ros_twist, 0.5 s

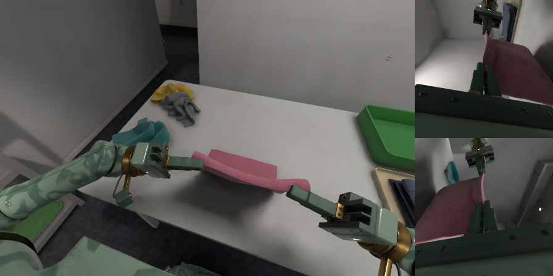R 350 -100 206, 21 98 4, -22 1 98, 4. L 351 99 207, 22 -98 4, 24 1 -97, 5. Base. Head 18 50. Camera 185 24 513, 61 20 -77, 31 -95 0

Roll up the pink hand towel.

right_twist: {linear: {x: 0.001, y: 0.002, z: 0.003}, angular: {x: 0.01, y: -0.63, z: 0.00}}
right_gripper: {position: 0.000}
left_twist: {linear: {x: 0.003, y: 0.001, z: 0.001}, angular: {x: 0.01, y: -0.62, z: -0.01}}
left_gripper: {position: 0.006}
cmd_vel: {linear: {x: 0.000, y: 0.000}, angular: {z: 0.000}}
head: {pan: 0.00, tilt: 0.00}
